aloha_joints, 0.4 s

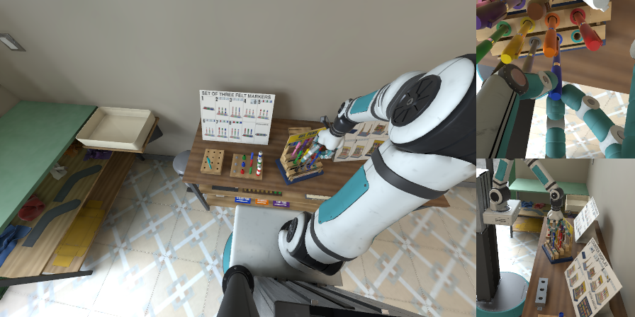R joints 20 11 123 1 45 110, 458 -143 211, 0 1 -100, -65 -76 -1, 7, tips 0 -11 146, 96 -31 142, 7 10 145, -7 10 145, -89 -29 145. Torso joints 693. Base. Camera 9 193 844, 51 5 -86, 10 -99 0
[0.352, 0.196, 2.154, 0.010, 0.792, 1.915, 0.05, 0.000, -0.011, 0.146, 0.096, -0.031, 0.142, 0.007, 0.010, 0.145, -0.007, 0.010, 0.145, -0.089, -0.029, 0.145, 0.693, 0.000, 0.000, 0.000]

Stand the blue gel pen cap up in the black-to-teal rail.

[0.353, 0.212, 2.161, 0.011, 0.768, 1.914, 0.00, 0.000, -0.002, 0.140, 0.096, -0.031, 0.142, 0.003, 0.003, 0.141, -0.004, 0.004, 0.142, -0.089, -0.029, 0.145, 0.693, 0.000, 0.000, 0.000]
